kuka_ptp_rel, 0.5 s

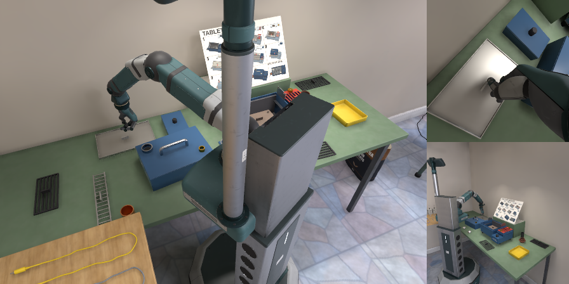R joints -6 63 65 52 124, 709 87 89, 29 53 -80, -38 -70 -60, 0, tips 46 63 108, 21 47 122, 5 41 112. Torso joints 650. Base. Camera -328 499 960, 52 -51 -69, -72 -69 -3

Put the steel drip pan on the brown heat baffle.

PTP_REL {A1 -0.92, A2 6.84, A3 -7.57, A4 1.27, A5 1.71}
